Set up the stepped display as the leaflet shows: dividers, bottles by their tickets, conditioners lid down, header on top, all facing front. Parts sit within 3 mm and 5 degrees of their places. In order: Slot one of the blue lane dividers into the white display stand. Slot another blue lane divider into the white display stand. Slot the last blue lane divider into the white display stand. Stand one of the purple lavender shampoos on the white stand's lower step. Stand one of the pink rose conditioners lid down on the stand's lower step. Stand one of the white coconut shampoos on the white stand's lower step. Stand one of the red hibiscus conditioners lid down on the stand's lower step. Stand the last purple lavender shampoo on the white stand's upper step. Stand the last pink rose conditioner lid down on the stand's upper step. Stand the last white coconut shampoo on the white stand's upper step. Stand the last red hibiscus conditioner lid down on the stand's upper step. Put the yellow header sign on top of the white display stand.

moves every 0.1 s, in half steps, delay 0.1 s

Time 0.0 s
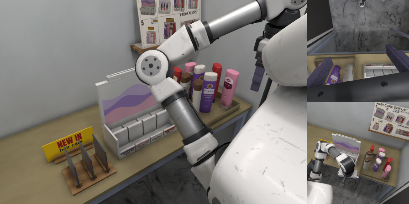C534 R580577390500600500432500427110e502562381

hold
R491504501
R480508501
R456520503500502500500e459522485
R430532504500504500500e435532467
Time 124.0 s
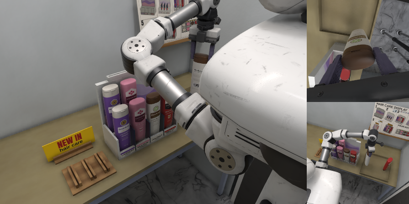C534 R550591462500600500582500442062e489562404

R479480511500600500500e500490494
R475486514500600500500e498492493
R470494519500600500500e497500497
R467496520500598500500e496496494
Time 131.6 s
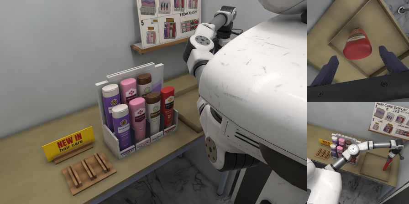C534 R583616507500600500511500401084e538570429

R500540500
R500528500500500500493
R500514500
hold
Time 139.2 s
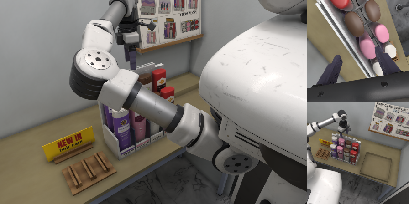C534 R477588441500600500540500408069e468553356

R428500463500404500500e491508462
R427504462500404500500
R427502462499404502493
R428502463499404502500e498502470
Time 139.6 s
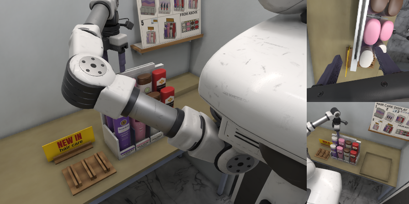C534 R461589433500600500592500461069e468552345

R428500463500404500500e495512475
R426504464500404500504
R427502462500404500504
R428500463500404500504
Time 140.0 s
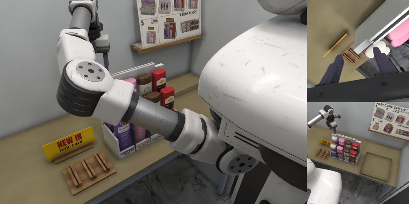C534 R448589426500600500598500518062e467553342

R428500463500402500500e495508485
R428502463500402500504e492516488
R428504463500404500504e497506490
R428502463499404502504
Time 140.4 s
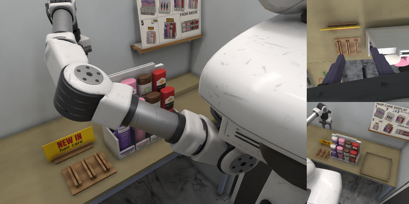C534 R434589419501600501565499576050e467553338

R428500463499404502504
R427502462500404500504
R427506462500404500504
R432514466500410500504
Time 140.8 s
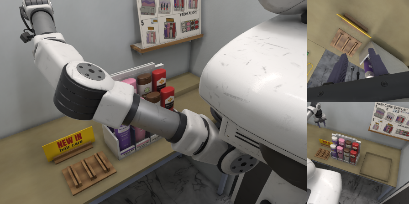C534 R419590411501600501504499600038e468552338

R439530469499416502504
R448558474497430501504
R459584478498444499506
R474604488500466500500
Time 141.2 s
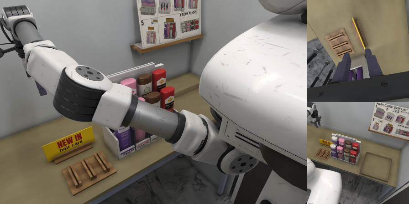C534 R407598405500600500451500587028e466554339

R488612493501484503500
R496616499
R498616499500498500500
R500614500
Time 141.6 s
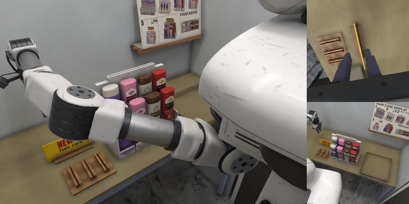C534 R405620404500600500442500581028e463563335

R500608500
R500592500
R500574500
R500550500
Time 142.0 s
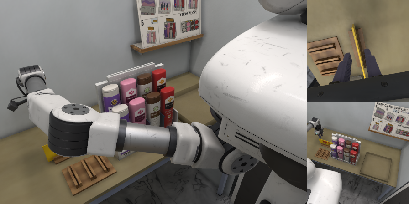C534 R405642404500600500441500581028e460574333

R500530500
R500512500
R500504500
hold
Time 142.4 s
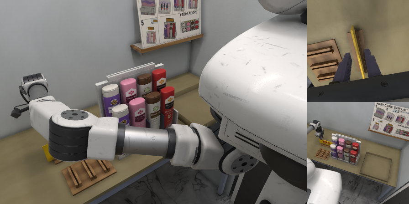C534 R405646404500600500441500581028e460576333

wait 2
R503508499
R504518500
R505532498500502500500
R503540499
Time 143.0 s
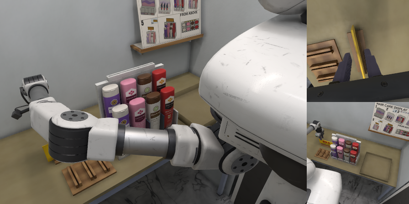C534 R406648404500600500441500581028e459576333

R503544499
R502540501
R500530500
R499520502
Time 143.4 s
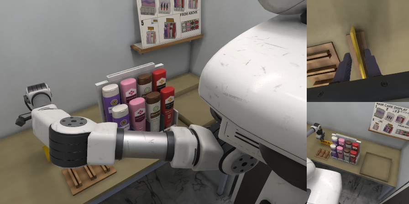C534 R406657404500600500442500581028e459581333

hold
hold
hold
R499500497500500500496
hold
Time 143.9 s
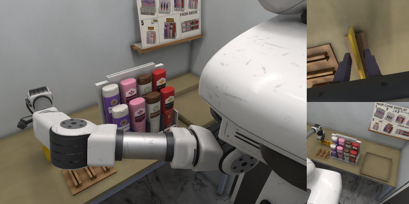C534 R406659404500600501442500581028e459582333

hold
R500500500500500500496
hold
R502500501500500500496
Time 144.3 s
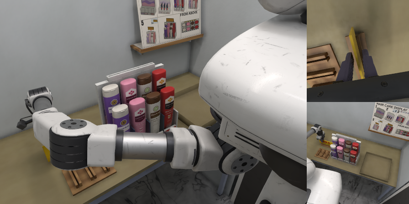C534 R406659403500600501442500581019e459582333

hold
R500500500500500500496
hold
R500500500500500500497
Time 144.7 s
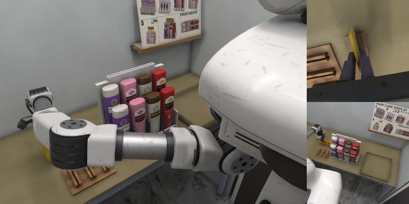C534 R406659404500600501442500581011e459582333

hold
R500500500500500500497
hold
hold
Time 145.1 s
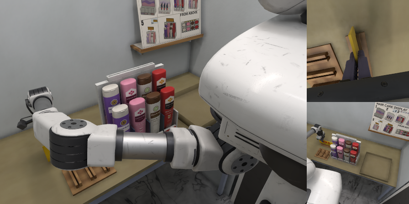C534 R406659403500600500442500581004e459582333

R499494502
R499482502
R499458502500500500506
R499432502
R499408502
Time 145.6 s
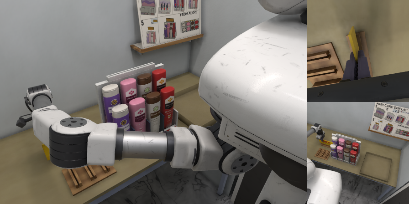C534 R406653404500600500442500581003e459578333

R501394498
R501386498
R500386500
R501386503
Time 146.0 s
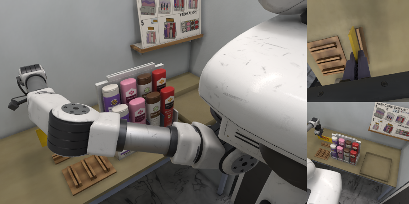C534 R406632403500600500442500581003e462567333

R502386501500500500500
R503386499
R504384501
R509386505
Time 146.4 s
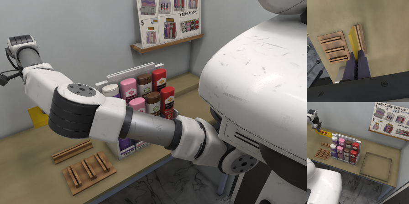C534 R406609403500600500442500581003e465558336

R519388511
R532396516
R548404526e516468521
R563418536e511478517
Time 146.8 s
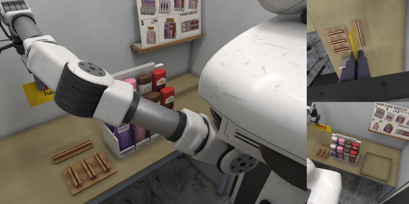C534 R410590405500600500442500581003e468551340

R578434544
R588452550e512484509
R596468553501500498500e505494508
R597484555e503496510
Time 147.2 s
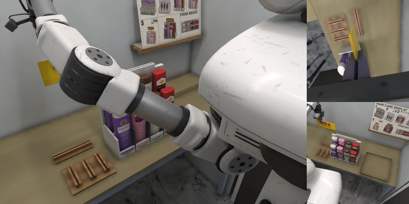C534 R424576414499600500442500581003e471546342

R599494556e504492512
R601498557e497504520
R601500557e497508526
R597500555
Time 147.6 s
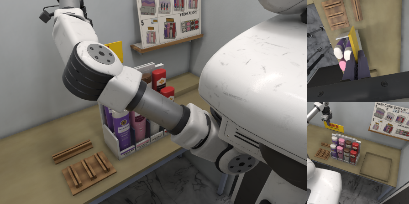C534 R444573425500600500442500581003e471546345

R593500554
R583502546e497508537
R569510538e491520535
R546518526e492520523
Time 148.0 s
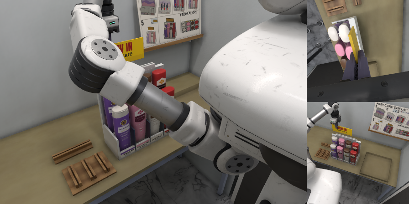C534 R463573435500600500442500581003e472545351

R523520513
R509514505
hold
hold
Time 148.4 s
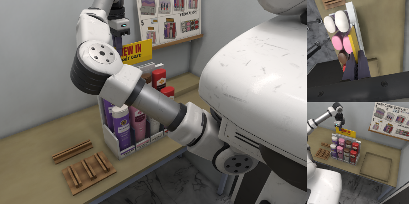C534 R469577439500600500442500581003e470548354

R500500500
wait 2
R500502500
R500506500
R500508500
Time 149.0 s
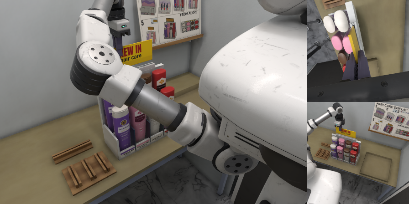C534 R469577439500600500442500581003e470549354

R500510500
R500512500
R500514500
R500514500
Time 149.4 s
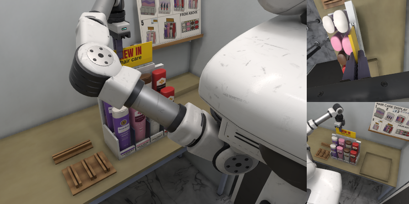C534 R469580439500600500442500581003e470549354

R500516500
R500520500
R500524500
R500522500
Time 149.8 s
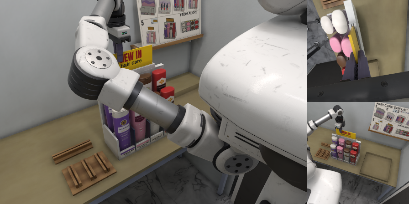C534 R469583439500600500442500581003e469551353

R500516500
R500508500
hold
hold
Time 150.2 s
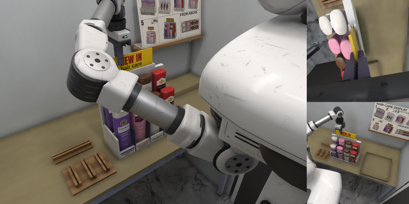C534 R469586439500600500442500581003e468552353

R500502500498500499515
R500502500498500499512
hold
hold
hold
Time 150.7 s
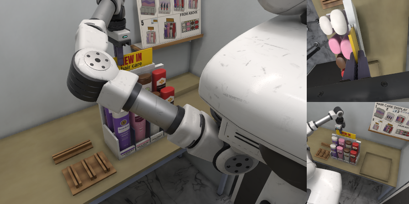C534 R469586439500600500442500581003e468552353

hold
R500492500
R498478499
R501458498
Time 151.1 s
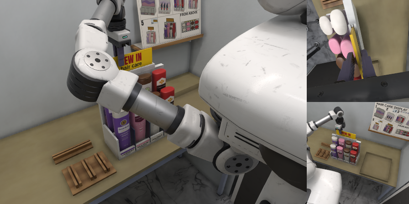C534 R469585439500600500442501581015e469551353

R501442498502500501500
R507438492
R516450480
R532470461
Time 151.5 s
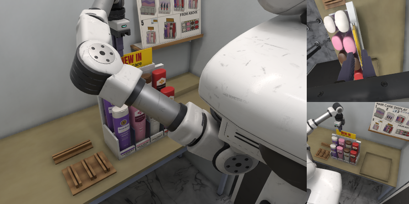C534 R470574438500600500442500581015e472546353

R547486436e498492442
R559496422500500500525
R564498413
R562500420
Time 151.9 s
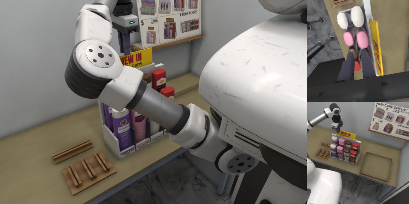C534 R478571427499600501442499581015e472545343

R551500431
R538502450
R525502467
R515500482
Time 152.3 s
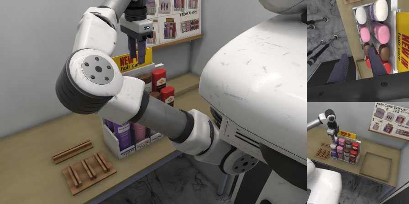C534 R489572413499600501442499581040e473544329

hold
hold
R500500500
hold
